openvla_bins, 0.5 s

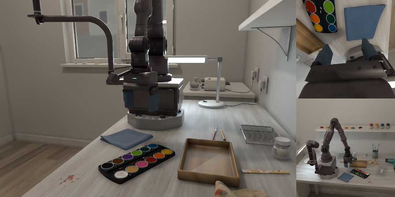R -22 20 677, 2 98 21, -83 -11 55, 82. Camera 293, -1 -98 -21

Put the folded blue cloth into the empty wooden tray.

93 164 159 128 141 129 222
